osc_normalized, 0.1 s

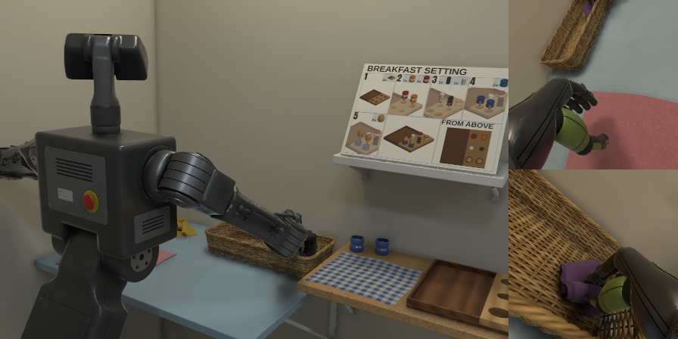R 688 -150 46, 22 2 -97, 97 6 23, 4, tips 11 35 124, 22 53 126, 5 56 126, -12 48 122, -27 49 109. L 422 333 91, 0 -1 -100, -72 69 -1, 50, tips 15 -14 124, 21 -79 125, 4 -79 125, -13 -80 122, -27 -82 109. Base. Camera -708 -872 707, 81 53 -23, 55 -83 2

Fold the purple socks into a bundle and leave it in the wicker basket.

[0.000, 0.000, 0.000, 0.000, 0.000, 0.000, 1.00, 0.000, 0.000, 0.000, 0.000, 0.000, 0.000, 0.000, 0.000, 0.000, 0.000, 0.000, 0.000, 0.000, 0.000, 0.000, 0.000, 0.000, 0.000, 0.000, 0.000, 0.000, 0.05, 0.000, -0.027, 0.000, 0.001, 0.019, 0.001, -0.001, 0.019, -0.001, 0.000, 0.025, 0.000, -0.001, 0.032, 0.000, 0.000, 0.000, 0.000]
